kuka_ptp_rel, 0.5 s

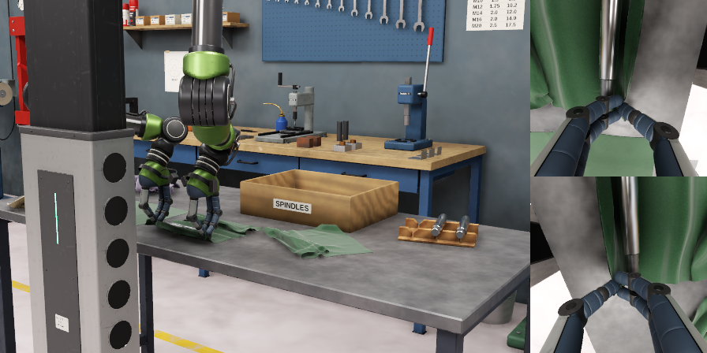R joints -35 -25 103 25 -106 42, 183 -100 39, 4 0 -100, 99 -11 4, 0, tips 0 -7 145, 12 3 147, -12 4 146. L joints -35 -21 100 19 -112 31, 206 96 38, 4 0 -100, -99 10 -4, 0, tips 0 8 145, 12 -4 147, -12 -3 147. Torso joints 839. Base. Camera -1028 -1197 458, 79 59 -17, 60 -80 0

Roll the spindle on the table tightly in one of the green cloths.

R: PTP_REL {A1 0.61, A2 0.29, A3 0.50, A4 -1.08, A5 -0.13, A6 -0.58}
R: GRIP(0.2)
L: PTP_REL {A1 0.51, A2 0.52, A3 0.12, A4 -0.53, A5 -0.19, A6 -0.46}
L: GRIP(0.2)
